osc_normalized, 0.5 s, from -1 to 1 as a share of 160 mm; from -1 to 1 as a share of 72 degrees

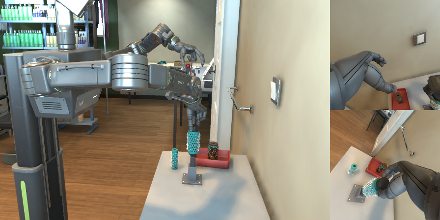R 516 82 229, 0 -2 -100, 28 96 -2, 35, tips 11 15 104, 20 61 105, 5 63 105, -8 34 50, -18 33 45. L 495 243 451, 33 -33 -88, -93 -29 -24, 64, tips 13 -1 104, 19 -78 105, 6 -78 105, -8 -34 55, -18 -33 50. Base. Camera 600 -982 573, -18 95 -25, 98 18 1

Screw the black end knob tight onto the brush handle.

[-0.001, 0.002, 0.000, 0.004, 0.002, 0.317, 0.37, 0.007, 0.021, 0.000, -0.006, -0.020, 0.007, 0.000, -0.031, 0.000, 0.000, -0.002, 0.031, -0.002, 0.001, 0.019, 0.001, 0.003, -0.001, 0.000, 0.000, 0.000, -0.59, 0.000, 0.000, 0.000, 0.000, 0.000, 0.000, 0.000, 0.000, 0.000, 0.000, 0.000, 0.000, 0.000, 0.000, 0.000, 0.000, 0.000, 0.000]
